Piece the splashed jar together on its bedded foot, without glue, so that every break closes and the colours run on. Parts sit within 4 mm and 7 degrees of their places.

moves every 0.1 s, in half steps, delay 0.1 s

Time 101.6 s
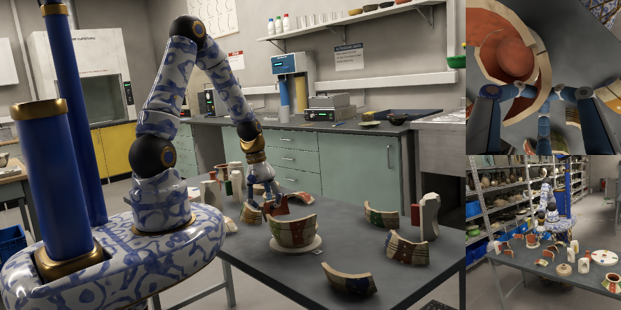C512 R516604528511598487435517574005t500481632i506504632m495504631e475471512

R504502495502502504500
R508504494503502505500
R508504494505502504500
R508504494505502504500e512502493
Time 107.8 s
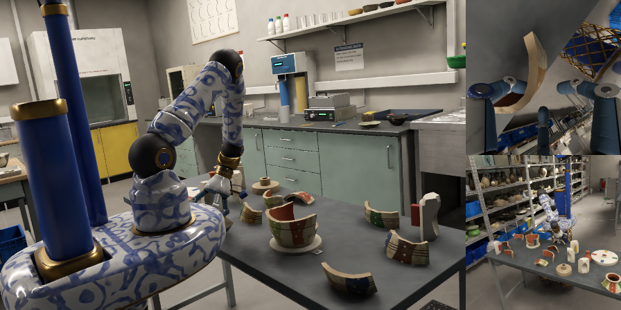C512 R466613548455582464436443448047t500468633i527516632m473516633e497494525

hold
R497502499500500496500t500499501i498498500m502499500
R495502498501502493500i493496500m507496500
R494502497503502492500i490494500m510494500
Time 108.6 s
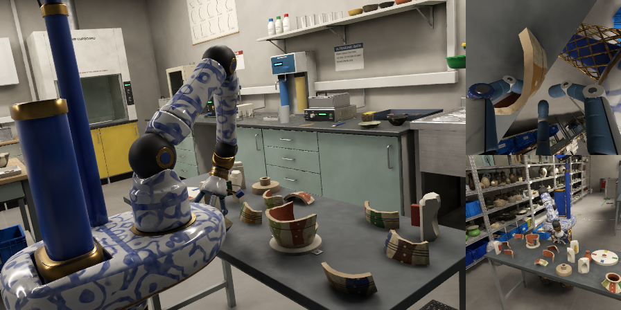C512 R465614548461586466431448449030t500467634i515509633m484509633e493491526

R496502497503502492500t500517492i486492487m514492487
R497502499t500519490i481489484m519489484
Rt500513494i487492490m513492490
Rt500513495i486492492m515492491
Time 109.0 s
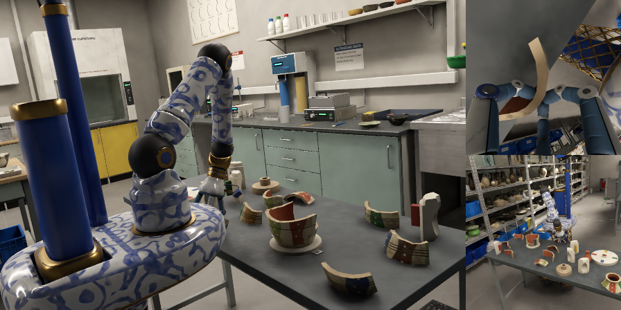C512 R464615547465588467428453449008t500479628i506504625m493504626e490489526

Rt500514494i485492490m515491489
R500500500t500515493i484490488m517490487
Rt500515491i483489485m518489485
R500498500i483488484
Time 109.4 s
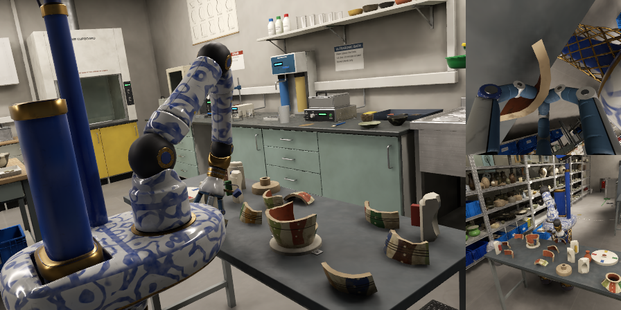C512 R464614547466588467428453449006t500482631i506505629m494505629e490489526

R503476501
R503450501t500514490i484490485m516490484
R505420497499504498500t500513491i486491486m515491486
R514406493501514497500t500512491i487491487m514491487
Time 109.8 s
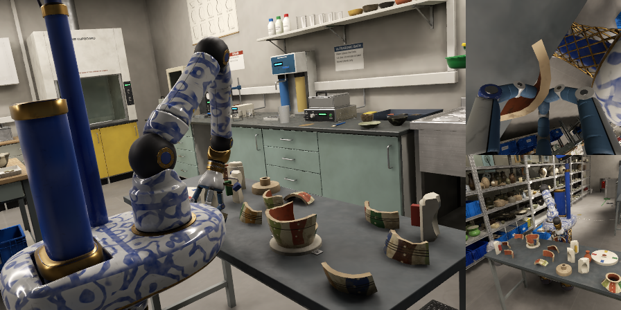C512 R464607547466588468428453449006t500481631i506504630m494504630e489486523

R547420482503542494500t500511492i487492488m513492488
R579444470506570490500i488492489m512492489
R589466467504584486500
R585478469503588485500t500510493i489492490m512493490
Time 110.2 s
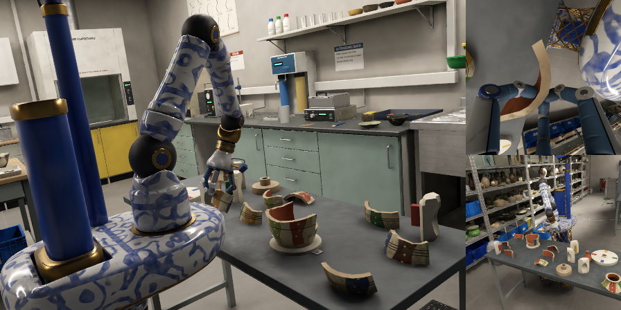C512 R476592543462591485411460478006t500481631i506504630m494504630e484473507

R578486472501586484500
R574488472498586483500i489493490
R572490473495588482500
R568492475492588484500
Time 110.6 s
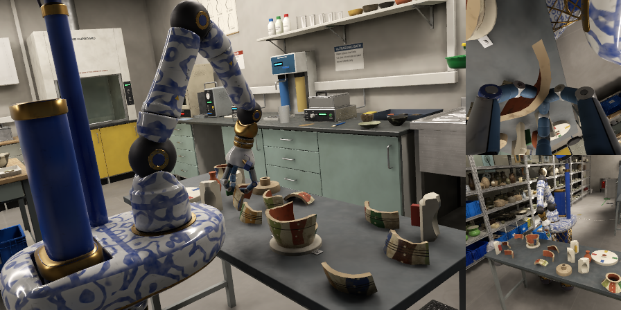C512 R493589538472596507413471539006t500481631i506504630m494504630e479466495

R565492477490586485500
R566492479488586486500m512492489
R566492479485586490500
R567492481485586492500
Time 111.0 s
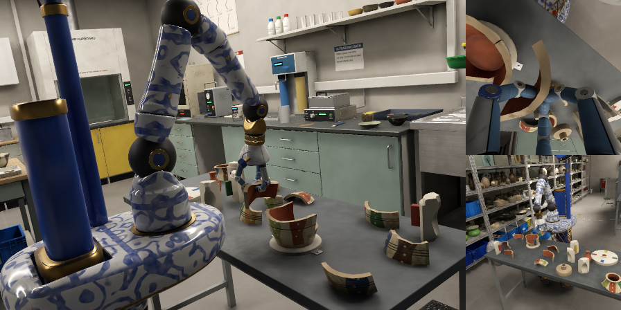C512 R508588533489599513452484586006t500481631i506504630m494504630e475464492

R567492481484586495500
R567492481482588496500e506510533
R568494480481588499500
R573494480483586502500
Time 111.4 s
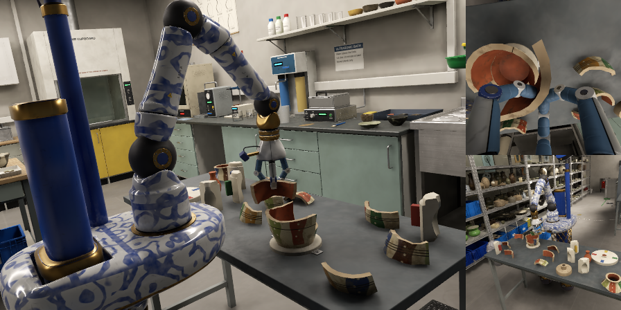C512 R521587529497600506506494600006t500481631i506504630m494504630e475465496

R576494478482586505500
R582496475483588507500
R588504474487588509500
R590514473489584510500
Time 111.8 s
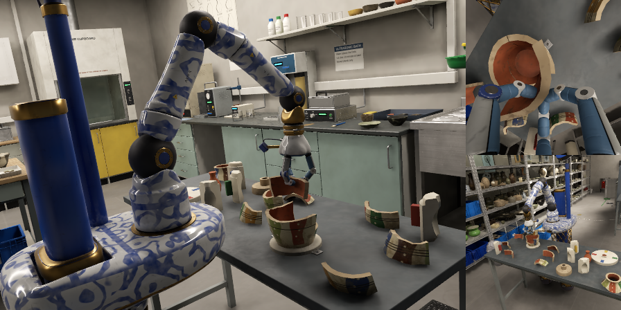C512 R540585524492600494571509569006t500481631i506504630m494504630e483471504

R574542477491566509500t500511493
R550568483495544507500
R519572490499522503500
R500560496
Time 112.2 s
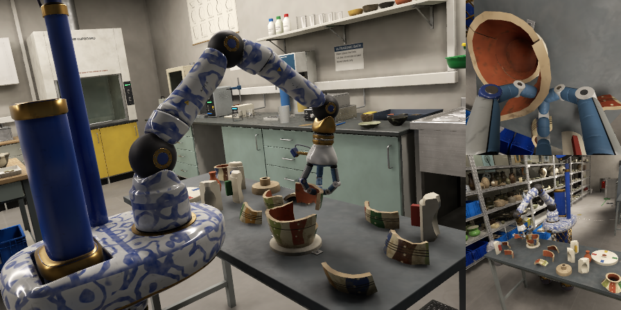C512 R553596519483598494593518532006t500481631i506504630m494504630e499484510

R490534498
R496510500t500511492
hold
hold
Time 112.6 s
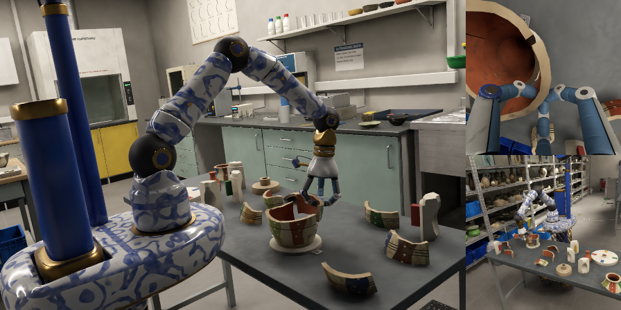C512 R553602519483598495593517532006t500481631i506504630m494504630e502488511

Ri488492489
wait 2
R497502499
R495504498
R492506497499500498500
R492506497
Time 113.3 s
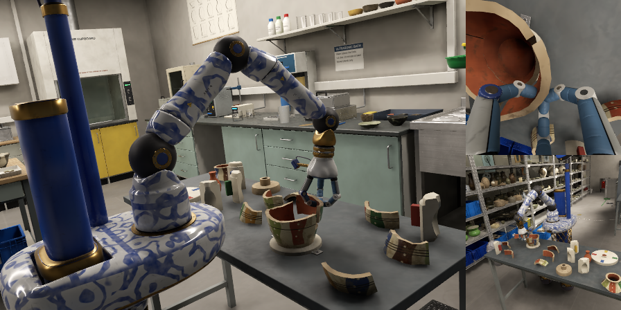C512 R552603519483598495593517532006t500481631i506504630m494504630e502488511

R492506497499500498500
R494506497499500498500
R494506497
R494506497
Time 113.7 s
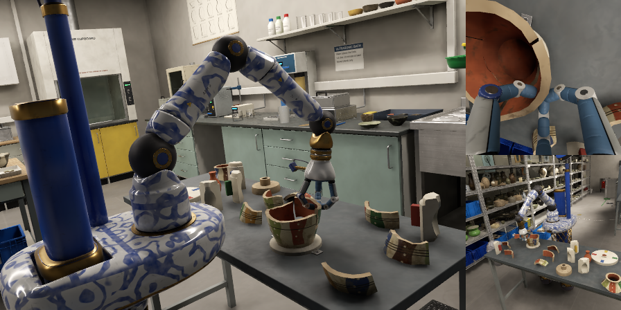C512 R550605518485599494593516532006t500481631i506504630m494504630e501487511

R494508497
R495508498
R497506499
R500506500
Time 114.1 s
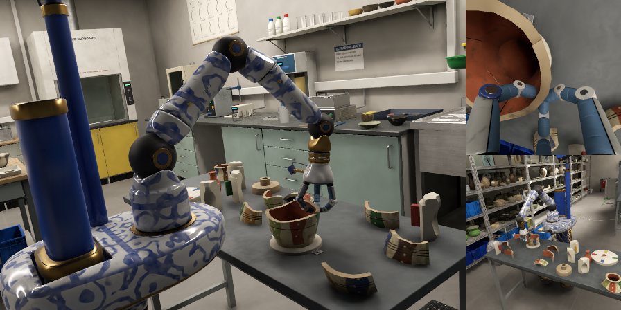C512 R549606518485599494593516532006t500481631i505504630m494504630e501487511

R500504500
hold
R500498500
hold
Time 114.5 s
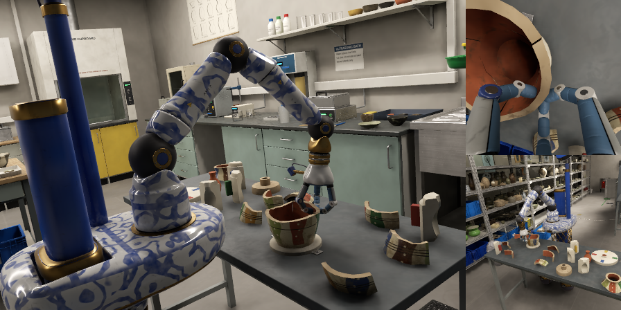C512 R549607518485599494593516532006t500481631i506504630m494504630e502488512

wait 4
Rt500506496i494496495m507496495
Rt500500499i499500500m501500500
Rt500499500i501500500m499500500
Rt500498500i501501500m498501500
